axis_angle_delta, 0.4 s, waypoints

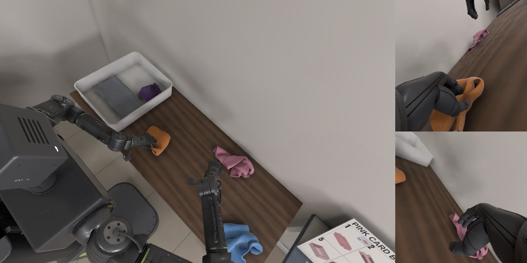R 494 -238 930, 15 7 -99, 90 40 17, 40, tips 12 13 104, 18 65 105, 3 65 105, -11 65 102, -24 68 92. L 396 67 829, 25 -9 -96, -89 37 -27, 7, tips 15 -32 103, 18 -52 105, 3 -50 105, -11 -47 103, -23 -48 92. Base. Camera 188 -304 1828, 40 24 -89, 70 -70 13

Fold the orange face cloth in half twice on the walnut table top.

right position: 0.0 0.0 0.0; gripper: 4.0; thumb: 0.0 0.0 0.0; index: 0.0 0.0 0.0; middle: 0.0 0.0 0.0; ring: 0.0 0.0 0.0; little: 0.0 -0.1 -0.1
left position: -0.2 -0.6 -0.4; rotation: -0.10 0.75 0.65 0.9; gripper: 0.0; thumb: -0.1 -1.1 -0.4; index: 0.0 0.8 -0.3; middle: 0.0 0.2 -0.2; ring: 0.0 0.1 0.0; little: 0.0 -0.1 0.0
base: 0.0 0.0 0.0
